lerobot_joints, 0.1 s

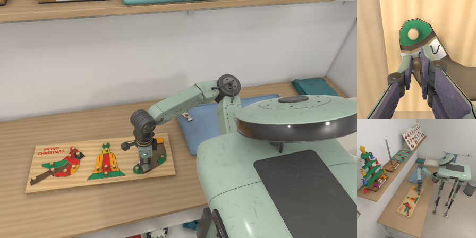R joints 18 110 -78 127 -67 87 27, 456 277 51, 0 -1 -100, 100 -9 0, 11. Torso joints 506. Base. Camera -183 368 976, 66 -22 -72, -26 -96 6
{"j1.pos": 17.5, "j2.pos": 109.7, "j3.pos": -78.3, "j4.pos": 127.5, "j5.pos": -67.2, "j6.pos": 87.2, "j7.pos": 26.6, "grip.pos": 9, "t1.pos": 505.6, "forward.pos": 0.0, "left.pos": 0.0, "turn_left.pos": 0.0}

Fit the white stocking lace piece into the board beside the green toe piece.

{"j1.pos": 17.5, "j2.pos": 109.4, "j3.pos": -78.9, "j4.pos": 127.8, "j5.pos": -67.9, "j6.pos": 86.8, "j7.pos": 26.8, "grip.pos": 6, "t1.pos": 505.6, "forward.pos": 0.0, "left.pos": 0.0, "turn_left.pos": 0.0}
